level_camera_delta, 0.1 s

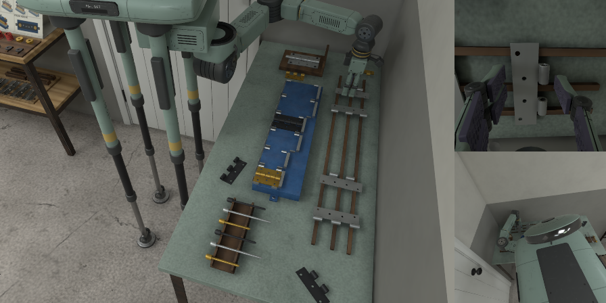R 464 832 1078, 1 100 6, 28 -6 96, 59. Base. Camera 869, 0 75 67, 100 0 0

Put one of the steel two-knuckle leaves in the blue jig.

R500507500500500499480
